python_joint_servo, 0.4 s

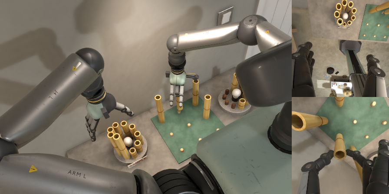R joints 89 11 -111 63 -70 8 4, 621 -85 1028, 0 1 -100, -76 64 1, 25, tips 0 -23 145, 23 92 138, 0 20 146, -23 90 139. L joints 147 49 -132 123 -75 31 -116, 439 284 1293, 0 0 -100, 0 -100 0, 126, tips 0 76 145, 23 -74 147, 0 -74 147, -23 -74 147. Torso joints 931. Base. Camera -39 272 1953, 60 -17 -78, -44 -89 -15
right.servo_j([1.551, 0.185, -1.933, 1.104, -1.224, 0.148, 0.077])
right.gripper.move(0.025)
right.move_thumb(0.000, -0.023, 0.145)
right.move_index(0.023, 0.092, 0.138)
right.move_middle(0.000, 0.020, 0.146)
right.move_ring(-0.023, 0.090, 0.139)
left.servo_j([2.562, 0.855, -2.311, 2.143, -1.315, 0.539, -2.018])
left.gripper.move(0.126)
left.move_thumb(0.000, 0.076, 0.145)
left.move_index(0.023, -0.074, 0.147)
left.move_middle(0.000, -0.074, 0.147)
left.move_ring(-0.023, -0.074, 0.147)
torso.move(0.931)
base.move(0.000, 0.000, 0.000)

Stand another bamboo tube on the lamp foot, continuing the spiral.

right.servo_j([1.687, 0.421, -1.965, 1.453, -1.231, 0.152, 0.249])
right.gripper.move(0.011)
right.move_thumb(0.000, -0.008, 0.139)
right.move_index(0.023, 0.082, 0.144)
right.move_middle(0.000, -0.004, 0.136)
right.move_ring(-0.023, 0.084, 0.142)
left.servo_j([2.556, 0.856, -2.313, 2.145, -1.311, 0.532, -2.017])
torso.move(0.933)
